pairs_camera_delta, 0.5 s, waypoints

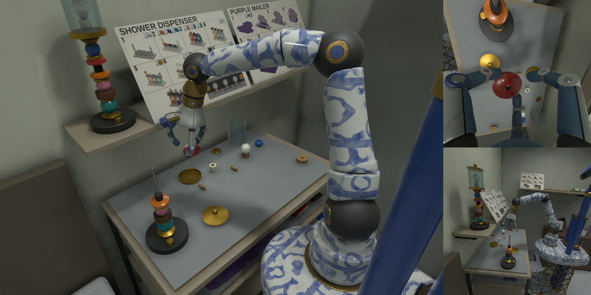R -109 -3 850, -19 79 59, -26 -62 74, 51, tips 0 -37 141, 24 13 138, -31 18 141. Base. Camera 734, -5 -84 -54

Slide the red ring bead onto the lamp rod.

position x=-83 y=+17 z=-93 rotation rx=-0.4 ry=-6.8 rz=-4.8 grip=-15 thumb thumb_x=+0 thumb_y=+7 thumb_z=-2 index index_x=+0 index_y=+0 index_z=+0 middle middle_x=+5 middle_y=-8 middle_z=-2 | base forward=+0 left=+0 turn_left=+0.0
